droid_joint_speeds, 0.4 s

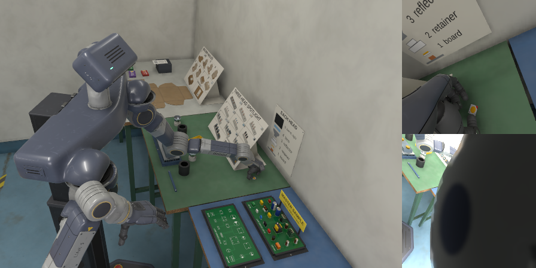R joints 98 64 -31 141 126 -108 0, 211 -231 367, 0 0 -100, 68 73 1, 96, tips 15 -12 123, 21 106 124, 4 106 125, -13 107 122, -28 104 102. L joints 42 41 -45 48 0 -54 50, 593 462 7, 0 0 -100, -66 -75 0, 16, tips 17 -25 107, 17 -69 108, 6 -44 74, -10 -40 66, -22 -39 59. Torso joints 659. Base. Camera 400 -781 1106, -6 82 -57, 99 12 7

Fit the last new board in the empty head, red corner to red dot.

[0.00, 0.00, 0.00, 0.00, 0.00, 0.00, 0.00, 0.00, 0.000, 0.000, 0.000, 0.000, 0.000, 0.000, 0.000, 0.000, 0.000, 0.000, 0.000, 0.000, 0.000, 0.000, 0.000, -0.01, -0.01, 0.00, -0.08, 0.00, 0.11, -0.03, 0.83, 0.000, 0.000, 0.000, 0.000, 0.000, 0.000, 0.000, 0.000, 0.000, 0.000, 0.000, 0.000, 0.000, 0.000, 0.000, 0.000, 0.000, 0.000, 0.000]
